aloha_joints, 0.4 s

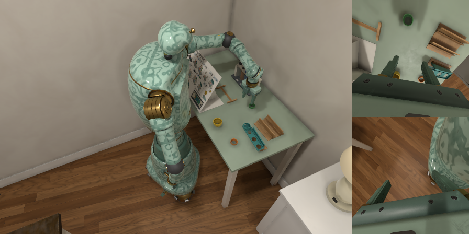R joints 25 26 -124 52 -121 30 -117, 22 -298 480, -41 -5 -91, 20 97 -15, 110. L joints 87 36 -93 97 112 -99 136, 485 165 934, 0 0 -100, 70 -72 0, 60. Torso joints 351. Base. Camera 331 -857 1956, -19 61 -77, 98 21 -8
[1.517, 0.631, -1.628, 1.694, 1.953, -1.728, 2.378, 0.55, 0.433, 0.453, -2.164, 0.912, -2.108, 0.530, -2.036, 1.00, 0.351, 0.000, 0.000, 0.000]

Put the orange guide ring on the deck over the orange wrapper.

[1.489, 0.372, -1.684, 1.617, 1.893, -1.670, 2.638, 0.55, 0.433, 0.453, -2.164, 0.912, -2.108, 0.529, -2.036, 1.00, 0.351, 0.000, 0.000, 0.000]
